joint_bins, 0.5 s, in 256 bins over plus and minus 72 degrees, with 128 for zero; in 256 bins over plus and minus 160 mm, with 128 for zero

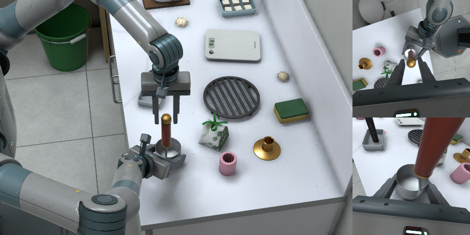R joints -66 138 42 129 4 -25 99, 599 -87 25, 52 63 -58, 77 -64 0, 79. L joints 134 -8 -123 70 -35 78 141, 582 -124 234, 0 0 -100, -99 12 0, 41. Torso joints 548. Camera 438 -1201 1495, 10 65 -76, 99 -15 1

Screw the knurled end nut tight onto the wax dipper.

128 128 128 128 128 128 128 138 128 129 128 129 128 127 128 81 128
